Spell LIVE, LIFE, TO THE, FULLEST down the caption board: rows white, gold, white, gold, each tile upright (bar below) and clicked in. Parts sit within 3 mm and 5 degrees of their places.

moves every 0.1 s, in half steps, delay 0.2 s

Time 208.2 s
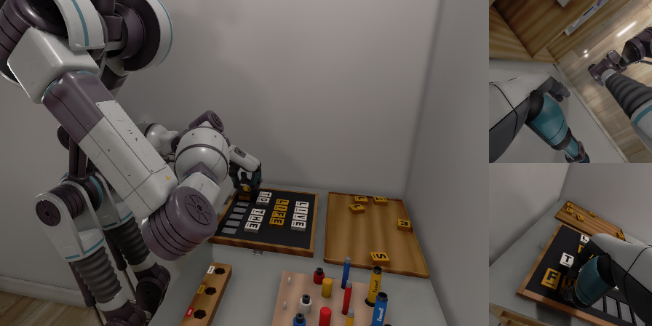C522 R502629513503599510596500472007t523538652i524576653m509555579e468593400 L426653541427563527438422513119t521514652i530370654m506370654e345598569

R499498498
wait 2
R499500496t500511497i501491497
Rt500504499i500497499m500499505
Rt499496501i499505501m500500507
Rt498493501i498508501m500498510
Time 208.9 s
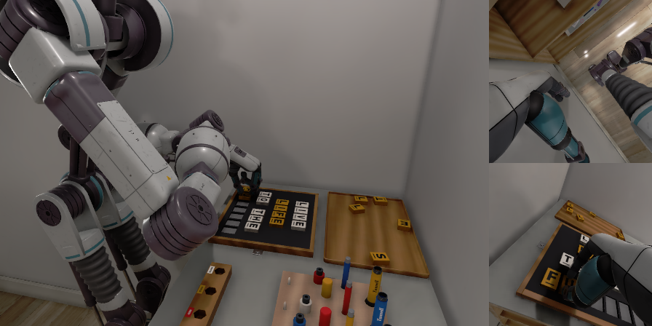C522 R502629513503600509596500472007t523538652i524576654m509555579e468593400 L427653541427563527438422513119t521514652i530370654m506370654e345598569

R499492498t498492501i498508501m499500508
R503484501t499498501i499502501m499500506
R515480501t500506499i500495499e515486501
R532482500500498500500t501513498i502489498m500500498
R558486499500496500500t500502500i500499500m500500501
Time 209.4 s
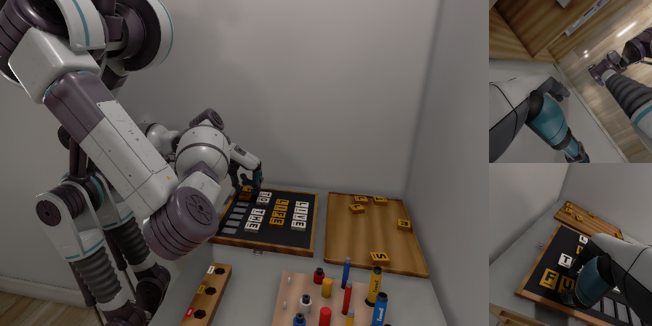C522 R502627512503600509596500472017t521532653i523584655m508554591e469593400 L426653541427563527438422513119t521514652i530370654m506370654e345598569

R578492497501496502500t500503500i500498500m500500499e526474494
R599496496500496500500t499495501i499504501m500500502e531468492
R612496495500494500500e532466494
R618498495502494499500e529466497
R618498495501494497500t500498500e529466502
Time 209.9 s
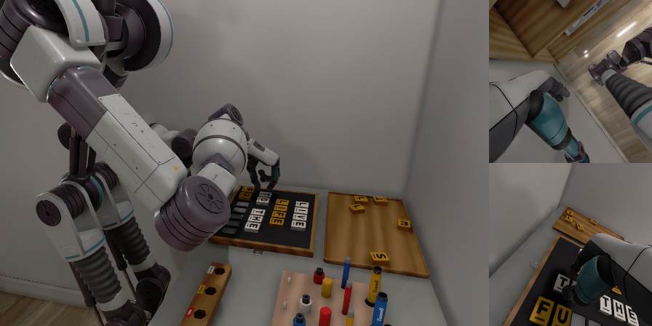C522 R519624512502600509597500474007t522539653i523578654m508554591e475586400 L426653541427563527438422513119t521514652i530370654m506370654e345598569

R618500495501494497500e531468507
R618502495e530470512
R618500495501496497500e530470516
R619498497501494497500e529470521
R618500495501494497500e529470525
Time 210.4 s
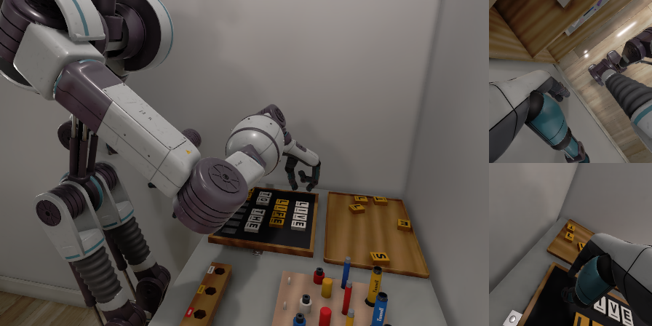C522 R551624511501600509598501479012t521535653i523581655m508554593e484577402 L426653541427563527438422513119t521514652i530370654m506370654e345598569

R616502496501494497500e529472530
R607502495501496497500e528472532
R595504497501496497500e524476534
R577506498e518482530
R559510498501498497500
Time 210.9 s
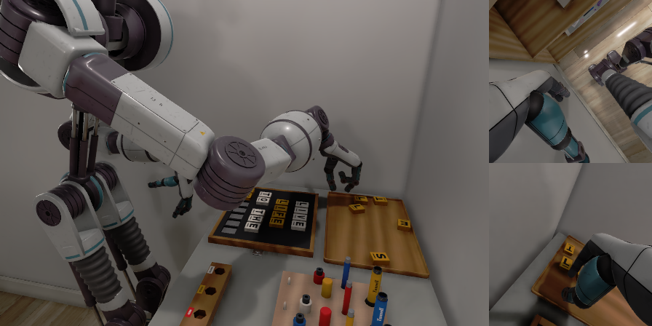C522 R582624510501600509599501484012t521535653i523581655m508554593e493569410 L426653541427563527438422513119t521514652i530370654m506370654e345598569

R537516496501498497500
R521516498
R508512499
hold
hold
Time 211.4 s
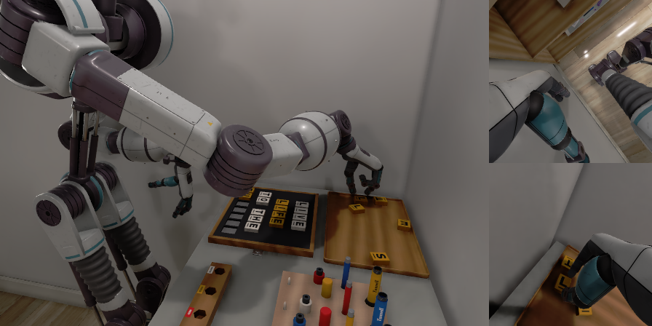C522 R596627509501600510599500487012t521535653i523581655m508554593e496566416 L426653541427563527438422513119t521514652i530370654m506370654e345598569

hold
R504506505
R508512510
R506516510
R505514507
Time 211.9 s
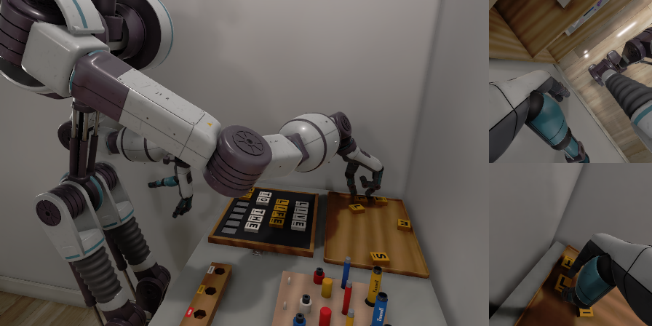C522 R597628510502600510599500486012t521535653i523581655m508554593e496566417 L426653541427563527438422513119t521514652i530370654m506370654e345598569

R503512501
R499510498
R499508498
hold
Rt500501500i500499500
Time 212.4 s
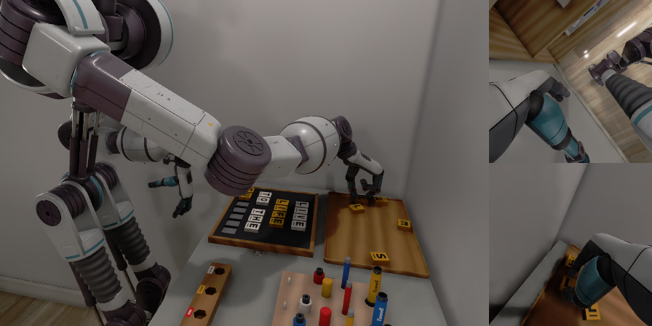C522 R598631511501600510599500486012t521535653i523581655m508554593e496567420 L426653541427563527438422513119t521514652i530370654m506370654e345598569

Rt500505500i500495500
Rt500508500i501492500
Rt500505500i500497500
Rt501508498i501492498m500500499
Rt501513496i502487496m500500496
Rt502517495i503482494
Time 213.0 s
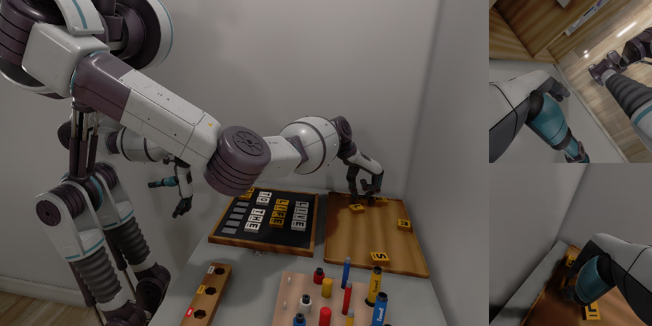C522 R598631511502600510599500486006t521539653i523577655m508554593e496567420 L426653541427563527438422513119t521514652i530370654m506370654e345598569

Rm500500496
Rm500500496
Rm500500496
Rm500500496
R500504500
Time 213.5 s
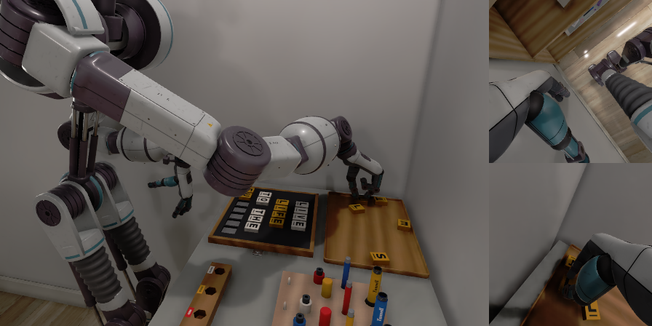C522 R598631511502600510599500486005t521540653i524576655m508554587e496568420 L426653541427563527438422513119t521514652i530370654m506370654e345598569

R500498500m500500496
R500488500
R502476499m500500497
R497468499m500501497
R484472498e502488482
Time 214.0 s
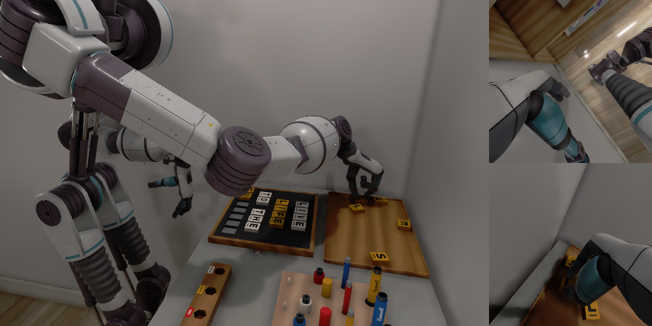C522 R598630511502600510599500486005t521539653i524576655m509554581e496567419 L426653541427563527438422513119t521514652i530370654m506370654e345598569

R467478498e496496474
R440484495500502500500e486510463
R415492492e477522451
R396496491501504502500e468528446
R384498489503504501500e465530447
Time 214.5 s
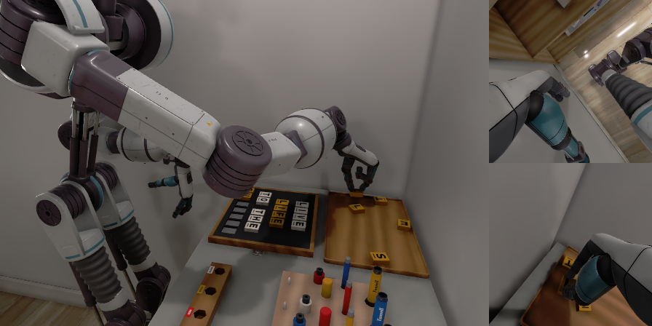C522 R591623510502600510599499486006t521539653i524576655m509555578e495566413 L427653541427563527438422513119t521514652i530370654m506370654e345598569

R378500489501504502500e461532449
R376502490501504502500e461532455
R376502490501504502500e461532461
R376500490501504502500e461530466
R376502490501506502500e461530472
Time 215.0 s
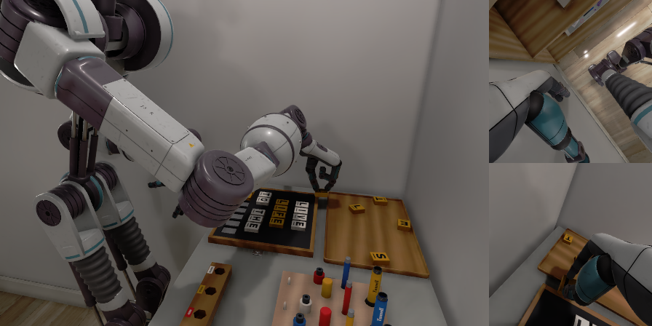C522 R560623508503599511598499482006t521539653i524576655m509555578e485575399 L426653541427563527438422513119t521514652i530370654m506370654e345598569

R376502490e463530476
R377502492499504503500e462530480
R379504491499504503500e462530485
R388502492501504502500e463528488
R398504492501504502500e467528491
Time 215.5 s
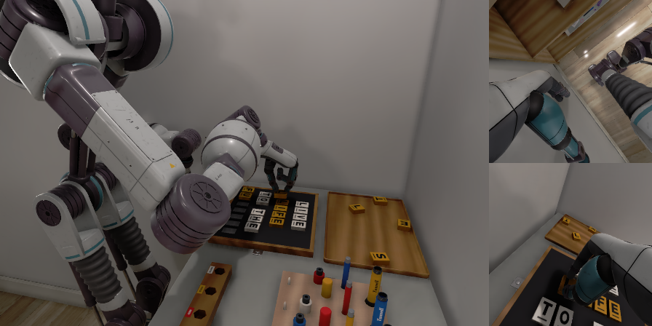C522 R527623505504599513598499478006t521539653i524576655m509555578e474583391 L426653541427563527438422513119t521514652i530370654m506370654e345598569

R418506493e473524497
R440508495499502503500e478518500
R461514498499502503500e486514501
R478512500
R489516500
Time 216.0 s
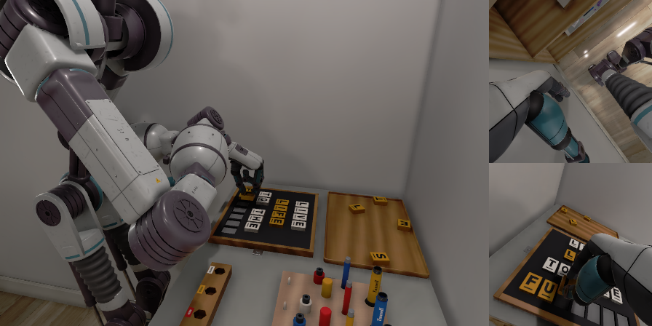C522 R502623503504599513597499475006t521539653i524576655m509555578e465590388 L426653541427563527438422513119t521514652i530370654m506370654e345598569

R497514499
hold
R500502500
hold
hold
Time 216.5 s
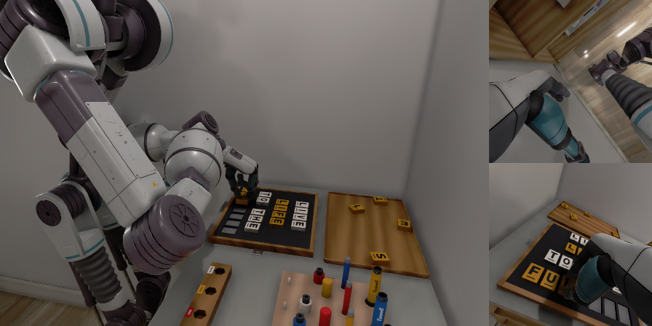C522 R499627502504599513597499474006t521539653i524576655m509555578e463592388 L426653541427563527438422513119t521514652i530370654m506370654e345598569

R500502500
R501504502500498500500
R501506502
R502508499
R500510500
R500510500
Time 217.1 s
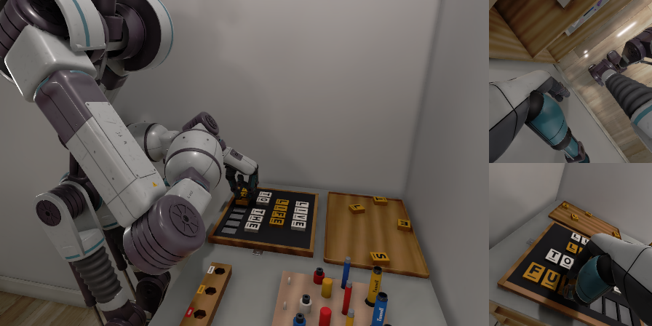C522 R499628503504599513597499475006t521539653i524576655m509555578e463592388 L426653541427563527438422513119t521514652i530370654m506370654e345598569

R500514500
R500520500
R500526500e497502497
R500532500e497502497
Re493506498
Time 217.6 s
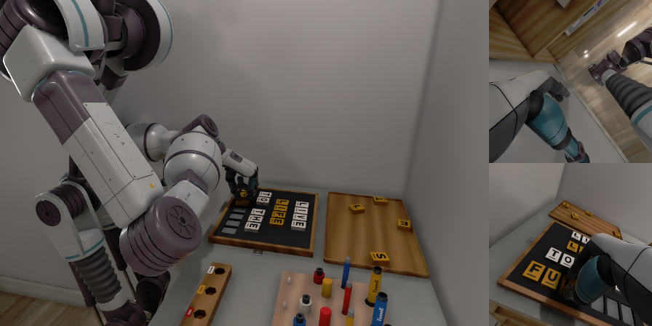C522 R499629503504599513597499475006t521539653i524576655m509555578e462592387 L426653541427563527438422513119t521514652i530370654m506370654e345598569

hold
R501522502
R501514502
R501506502
R501500502
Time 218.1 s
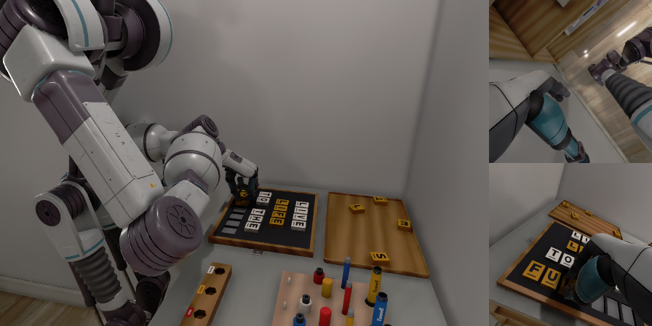C522 R499629502504599513597499475006t521539653i524576655m509555578e462592387 L426653541427563527438422513119t521514652i530370654m506370654e345598569

R501498502
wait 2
R501500502
Rt502512496i502488496m500500502
Rt501504499i500497499m500499509
Rt501500500i500501500m500499508
R500492500t501496500i499506500m500500511
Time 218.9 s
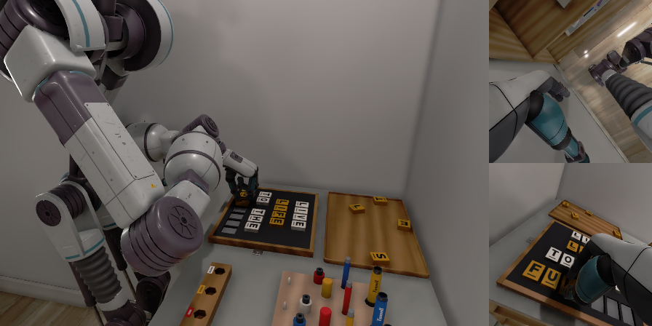C522 R499629503504599513597499475006t521539653i524576655m509555579e462592387 L427653541427563527438422513119t521514652i530370654m506370654e345598569

R503484501t501495500i499506500
R517482500500498500500m500499504e516484498
R535484497500494500500t500499500i500501500m500500502
R562486493498490501500
R586492490498488501500e530462482
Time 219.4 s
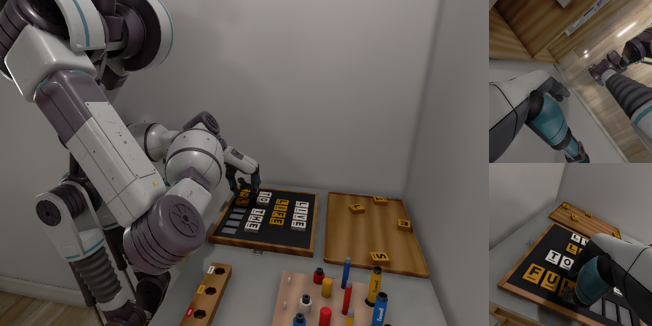C522 R501626503504599513597499476013t521535653i523582655m509554592e464591388 L426653541427563527438422513119t521514652i530370654m506370654e345598569

R610494490500484500500e534452478
R624496488499482498500e535450480
R630498486499482498500e535452484
R630500486500482500500e535454491
R630500486500480500500e535456497
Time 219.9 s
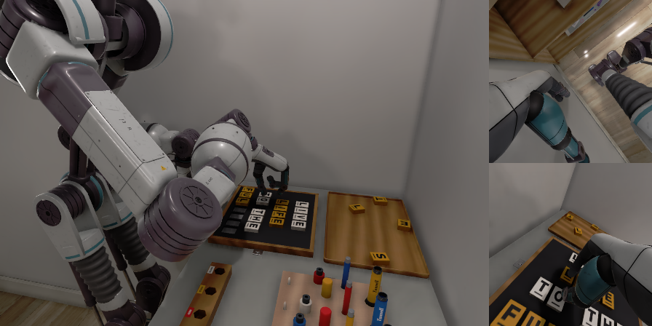C522 R525624500502599511599499488013t521535653i523582655m509554593e473580383 L427653541427563527438422513119t521514652i530370654m506370654e345598569

R630498486499480498500e536458503
R630500486499482498500e537460512
R629500489500482500500e535460519
R620500488502482499500e535464523
R605502489501484497500e531470524
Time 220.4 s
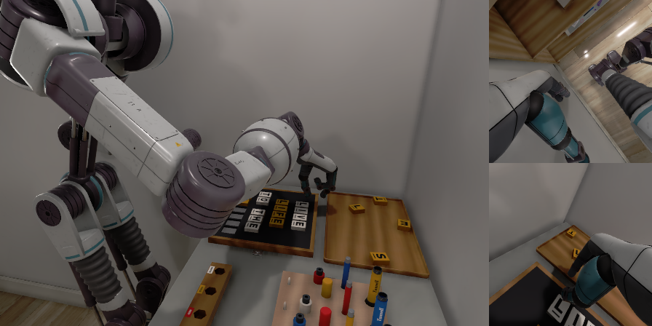C522 R560624497499600510600500506013t521535653i523582655m509554593e483568384 L426653541427563527438422513119t521514652i530370654m506370654e345598569

R584510491499488498500
R564510494501492497500
R541516495501494497500
R523518498
R510512498
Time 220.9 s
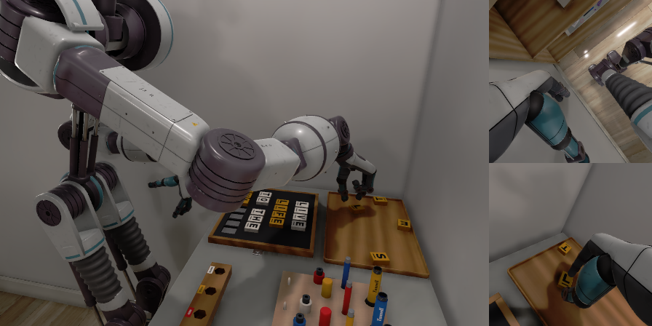C522 R586625495498600509598501519013t521535653i523582655m509554593e491560391 L427653541427563527438422513119t521514652i530370654m506370654e345598569

R504504499500500500500
hold
hold
R501506508
R505512513
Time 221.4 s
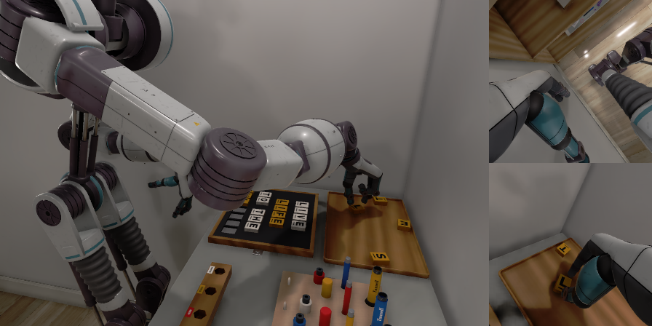C522 R589627494498600510598500521013t521535653i523582655m509554593e492561393 L426653541427563527438422513119t521514652i530370654m506370654e345598569

R504514511
R502514506
R500512504
R500512500
R500506500
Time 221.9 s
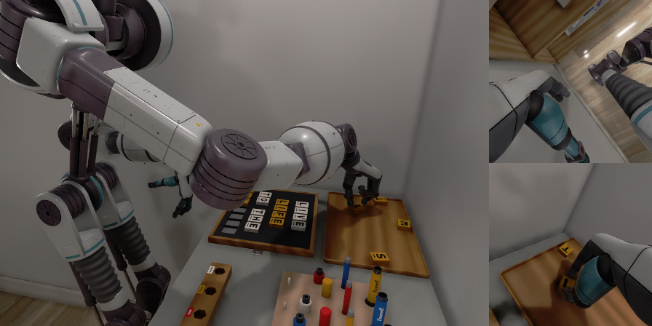C522 R590630496498600509598500520013t521535653i523582655m509554593e492562396 L427653541427563527438422513119t521514652i530370654m506370654e345598569

hold
Rt500502500i500499500
Rt500505500i500495500
Rt500508500i501492500
Rt500505500i501492500
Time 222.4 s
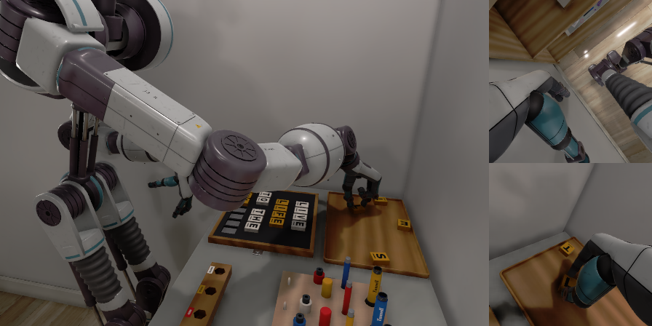C522 R590631497498600509598500521012t521536653i523581655m509554593e492563396 L426653541427563527438422513119t521514652i530370654m506370654e345598569

Rt500504500
Rt500504499i501496499m500500499
Rt501510497i502490497m500500496
Rt501516494i502484494
Rt501517494i502483494m500500496
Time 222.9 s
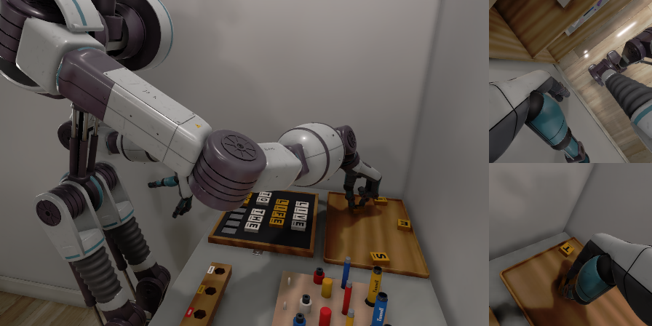C522 R590631497498600510598500520005t522540654i524576655m509554593e492563396 L426653541427563527438422513119t521514652i530370654m506370654e345598569

Rm500500496
Rt502517495m500500496
Rm500500496
Rm500500496
hold
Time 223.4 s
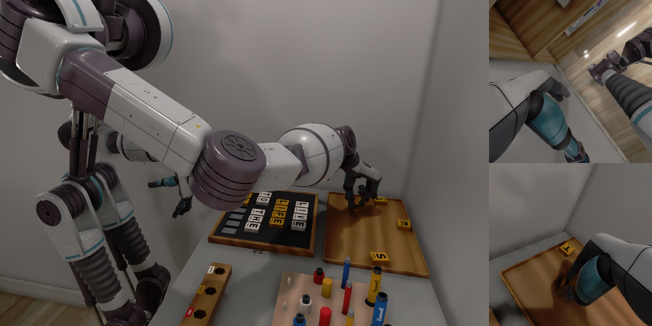C522 R590631497498600510598500520006t521539653i524576655m509555586e492563396 L426653541427563527438422513119t521514652i530370654m506370654e345598569

R499496498m500500496
R499486498e507486495
R500474500
R498468501m500501498
R483472500501502502500
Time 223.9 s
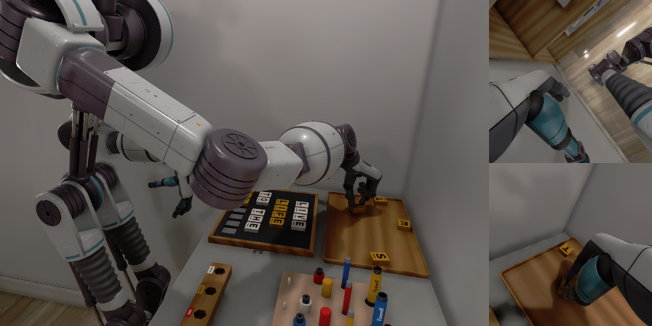C522 R590629496498600509598500520006t521539653i524576655m509555580e492562396 L426653541427563527438422513119t521514652i530370654m506370654e345598569

R465478499501504502500
R435486497500508500500
R408492495500512500500e469518458
R386494495500516500500e463524454
R372496496500518500500e457532456
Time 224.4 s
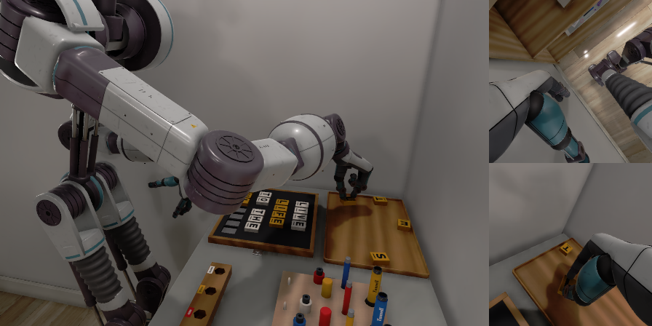C522 R579623496498599510599500516006t521539653i524576655m509556579e490561390 L427653541427563527438422513119t521514652i530370654m506370654e345598569

R366502496500518500500e453538462
R366502496500518500500e454536469
R366502496501518502500e456536476
R363504495501518502500e457540482
R365502494501518502500e457542489
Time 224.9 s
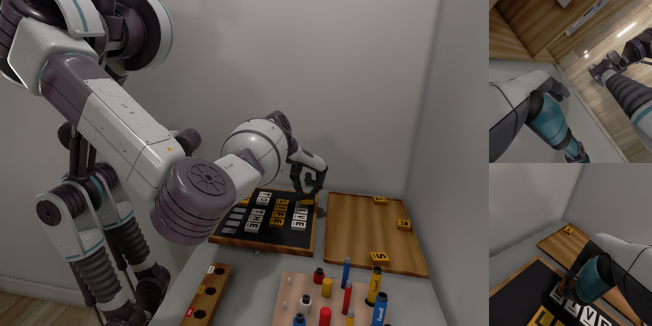C522 R545622495502599511600498499006t521539653i524576655m509556579e478570379 L427653541427563527438422513119t521514652i530370654m506370654e345598569

R367502496501518502500e458542497
R376504496499516503500e462540502
R390504498499514503500e466538507
R411506498499512503500e471534509
R433510498499510503500e476528509
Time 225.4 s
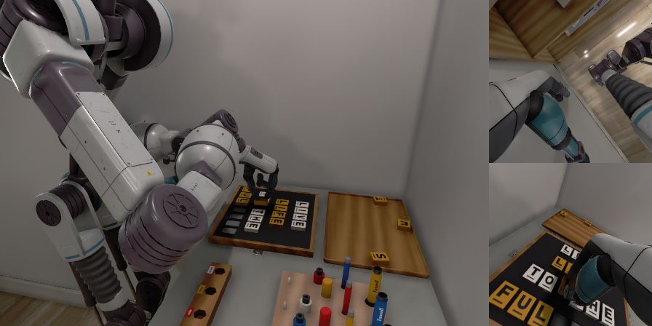C522 R511622493504599513599498484006t521539653i524576655m509556579e466581376 L426653541427563527438422513119t521514652i530370654m506370654e345598569

R457514500498506501500e483520507
R475516501500504500500e489512504
R489516500
R497514499
hold
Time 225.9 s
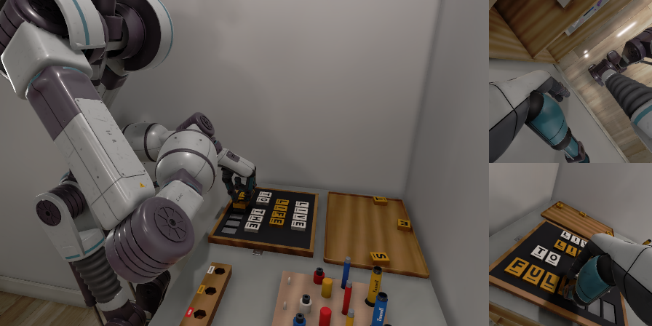C522 R497625493505599513597498477006t521539653i524576655m509556579e460588377 L426653541427563527438422513119t521514652i530370654m506370654e345598569

hold
hold
R501504502500498500500
R501506502500496500500
R500508500
R500510500
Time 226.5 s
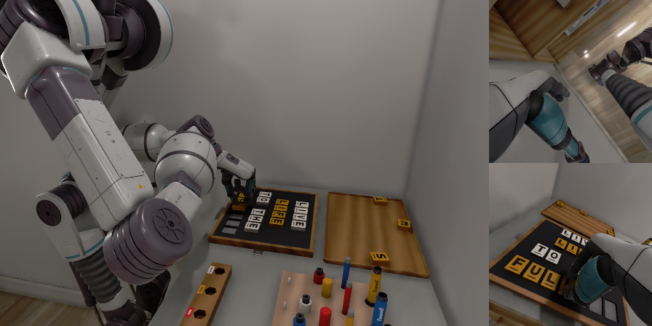C522 R497627493505599513597498477006t521539653i524576655m509556579e459588377 L426653541427563527438422513119t521514652i530370654m506370654e345598569

R498510501
R498514501
R500518500
R500524500
R500530500
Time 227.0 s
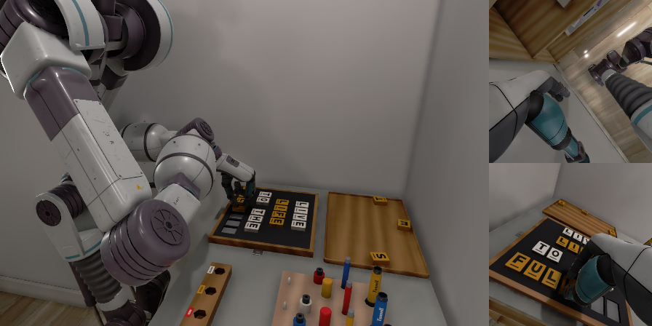C522 R497629493505599513598498478006t521539653i524576655m509556579e458588376 L426653541427563527438422513119t521514652i530370654m506370654e345598569

R500534500
R501536502
R503534501
R503526501e502502499
R500518500
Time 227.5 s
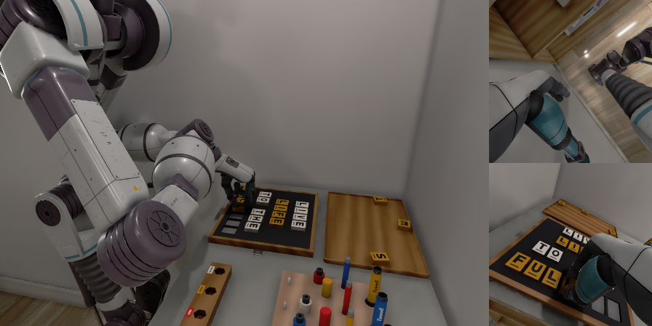C522 R497629493505599514598498478006t521539653i524576655m509556579e457589376 L426653541427563527438422513119t521514652i530370654m506370654e345598569

R500510500
R501504502
hold
hold
hold
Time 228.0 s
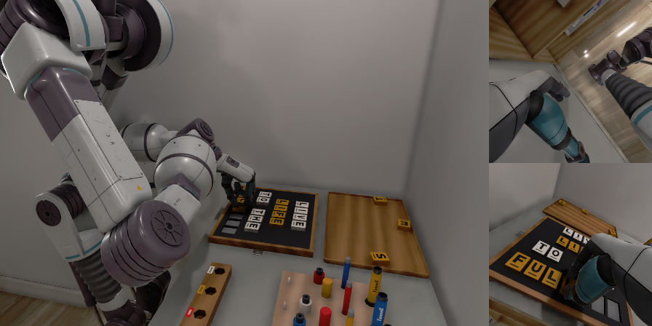C522 R497629493504599513598499478006t521539653i524576655m509556579e458589376 L426653541427563527438422513119t521514652i530370654m506370654e345598569

R500502500
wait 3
Ri503484495
R501504502t502512496i502489496m500500502
Rt501504499i501498499m500499505
R501502502t500498500i499504500m500499511
R501494502t500497500i499504500m500499507
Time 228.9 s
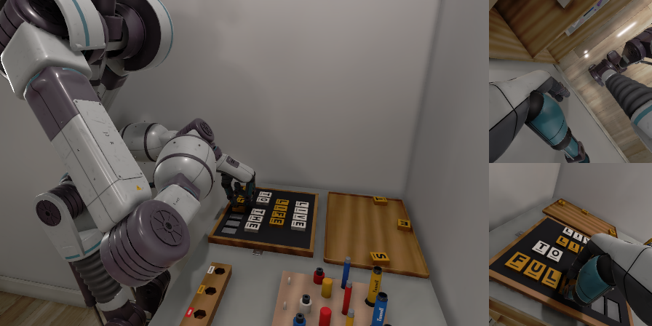C522 R497629493504599513598499478006t521539653i524576655m509556580e458588376 L426653541427563527438422513119t521514652i530370654m506370654e345598569

R504486500t500498500i499502500
R516480498m500500503
R532480494499500503500t500501500i500499500e521482498
R560486489497502503500e530474499
R587490486497504503500m499500503e532470500
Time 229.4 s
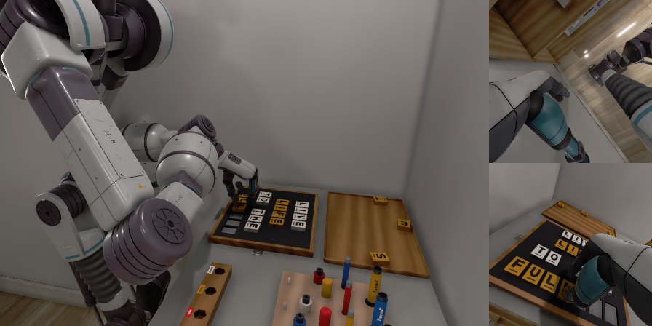C522 R499626493504599513598499478009t521537653i523579655m509554589e459588377 L426653541427563527438422513119t521514652i530370654m506370654e345598569

R608494484497504503500e533470502
R619496480495504504500m500500502e536468505
R624500478494504502500e538468509
R625500479496504501500e539470513
R625500479497504503500e540472519
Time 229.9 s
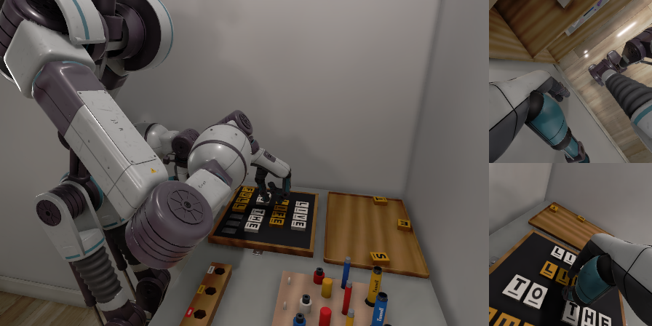C522 R526624488500600509597502475008t521538653i523578655m508554593e468580377 L427653541427563527438422513119t521514652i530370654m506370654e345598569

R625500479497504503500e541472523
R625498479496506501500e541470529
R625502479496506501500e542472535
R625500479496504500500e543470539
R625502479494504500500e543472544
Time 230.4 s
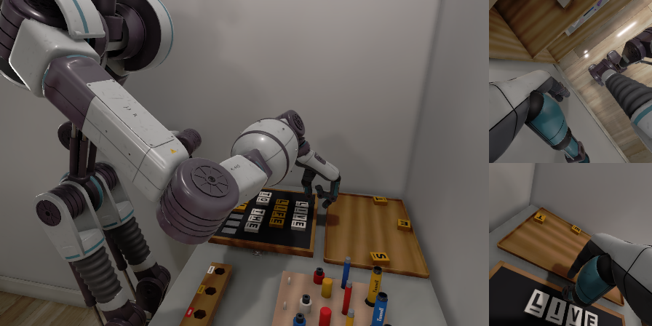C522 R559624482497600505596505471008t521538653i523578655m509554593e479572383 L427653541427563527438422513119t521514652i530370654m506370654e345598569

R625500479494504502500e544470552
R623500480496504501500e544470558
R615500481496504500500e540470559
R601506484496504500500e536474561
R581506488497504499500e529478553
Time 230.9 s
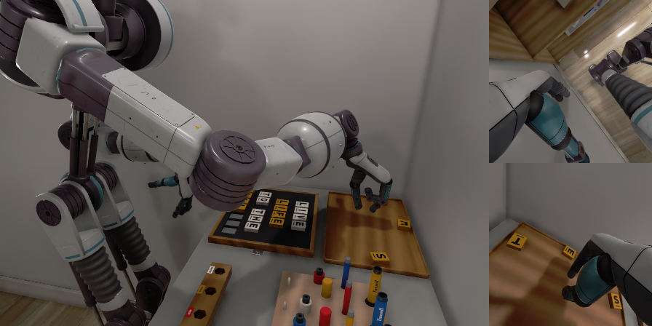C522 R593624477493600501594507467008t521538653i523578655m509554593e492563396 L427653541427563527438422513119t521514652i530370654m506370654e345598569

R560510489497502499500
R538514494
R522516496
R510510498499502496500
hold
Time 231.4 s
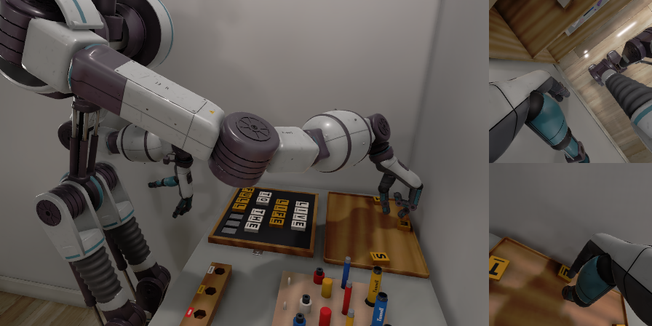C522 R610626474492600499593507465008t521538653i523578655m509554593e499558410 L426653541427563527438422513119t521514652i530370654m506370654e345598569

hold
hold
R500506500498498501500
R502512499
R503514501
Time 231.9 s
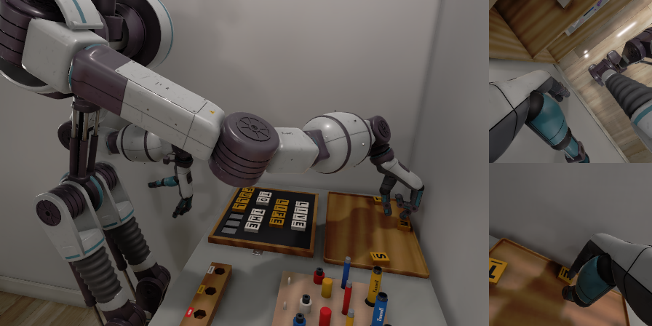C522 R611627474493600498593506464008t521538653i523578655m509554593e499558411 L426653541427563527438422513119t521514652i530370654m506370654e345598569

R500514500
R500510500
R498508501
R494506502
R490506502
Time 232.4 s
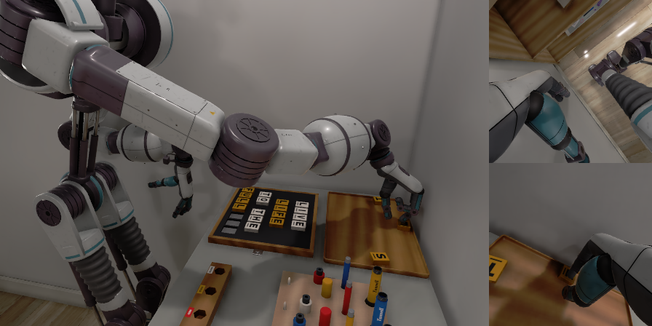C522 R611630474493600497593506465008t521538653i523578655m509554593e499559413 L426653541427563527438422513119t521514652i530370654m506370654e345598569

R482506503
R476506505
R476506505
R482504503
R492500501
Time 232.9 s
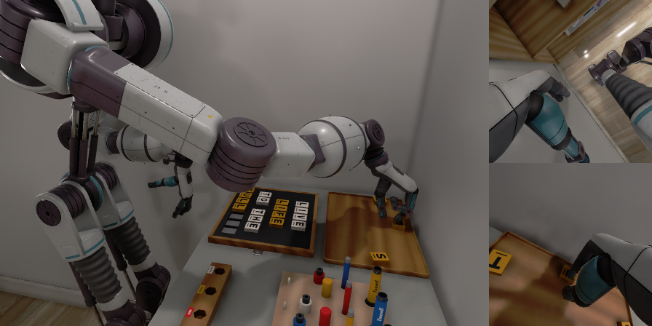C522 R607630475494600497593505465008t521538653i523578655m509554593e497561410 L426653541427563527438422513119t521514652i530370654m506370654e345598569

R500496500503500501500i500501501
R509490495507500495500
R515486488513500489500e490500469
R517490483516500485500i500499499
R516494485514502486500
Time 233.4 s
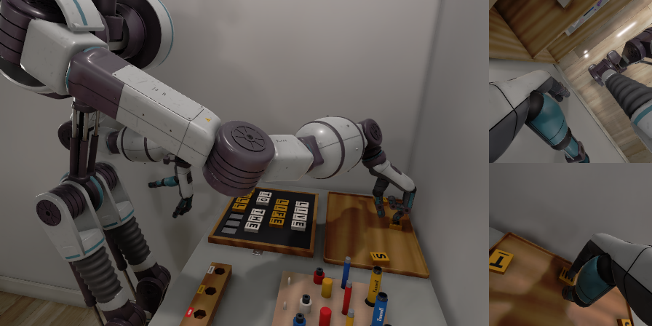C522 R607629475496600501594504465008t521538653i523579656m509554593e496562408 L427653541427563527438422513119t521514652i530370654m506370654e345598569

R507500491508502493500
hold
R501500502
hold
R501502502
